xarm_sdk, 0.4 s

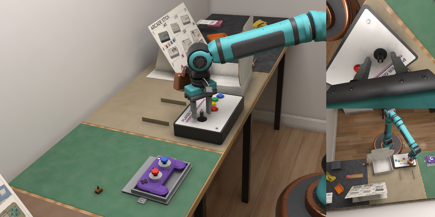R 482 360 934, 0 0 -100, 33 95 0, 52. Base. Camera -313 1335 1680, 62 -61 -49, -73 -68 -8
arm.set_servo_cartesian([481.5, 360.2, 934.3, -180.0, 0.0, 160.9])
arm.set_gripper_position(399)
base.move(0.0, 0.0, 0.0)

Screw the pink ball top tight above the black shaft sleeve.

arm.set_servo_cartesian([504.8, 326.2, 986.6, -179.3, -0.6, 165.9])
base.move(0.0, 0.1, 0.0)
